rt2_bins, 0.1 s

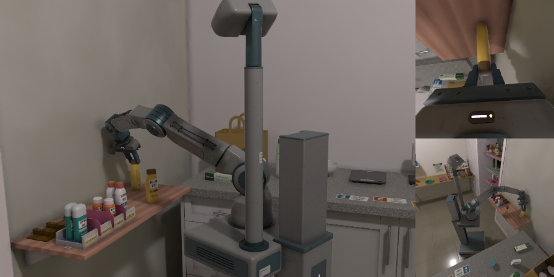R 763 -8 1069, 20 -52 -83, 94 35 1, 29. Base. Camera -866 1088 1501, 71 -68 -17, -69 -72 -2

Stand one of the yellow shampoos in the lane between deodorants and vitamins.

0 127 129 135 128 128 129 207 128 128 128
